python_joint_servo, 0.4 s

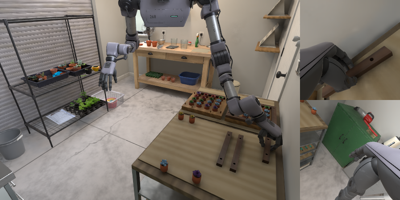R joints -41 8 139 2 -61 7, 259 -290 214, 0 0 -100, 100 0 0, 96, tips 15 -12 123, 26 105 124, 5 106 125, -16 106 122, -40 102 103. L joints 10 19 47 -28 -43 85, 439 557 26, 3 6 -100, -38 -92 -7, 18, tips 15 -31 124, 22 -64 125, 5 -64 125, -11 -40 60, -27 -38 55. Torso joints 789. Base. Camera 1174 149 622, -86 -19 -46, -21 98 -2
right.servo_j([-0.712, 0.146, 2.422, 0.031, -1.064, 0.125])
right.gripper.move(0.096)
right.move_thumb(0.015, -0.012, 0.123)
right.move_index(0.026, 0.105, 0.124)
right.move_middle(0.005, 0.106, 0.125)
right.move_ring(-0.016, 0.106, 0.122)
right.move_little(-0.040, 0.102, 0.103)
left.servo_j([0.177, 0.327, 0.813, -0.484, -0.752, 1.484])
left.gripper.move(0.018)
left.move_thumb(0.015, -0.031, 0.124)
left.move_index(0.022, -0.064, 0.125)
left.move_middle(0.005, -0.064, 0.125)
left.move_ring(-0.011, -0.040, 0.060)
left.move_little(-0.027, -0.038, 0.055)
torso.move(0.789)
base.move(0.000, 0.000, 0.000)

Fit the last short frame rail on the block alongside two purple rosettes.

left.servo_j([0.171, 0.328, 0.832, -0.477, -0.764, 1.476])
left.gripper.move(0.004)
left.move_thumb(0.018, -0.056, 0.114)
left.move_index(0.021, -0.051, 0.121)
left.move_middle(0.005, -0.052, 0.120)
left.move_ring(-0.011, -0.041, 0.058)
left.move_little(-0.027, -0.039, 0.052)
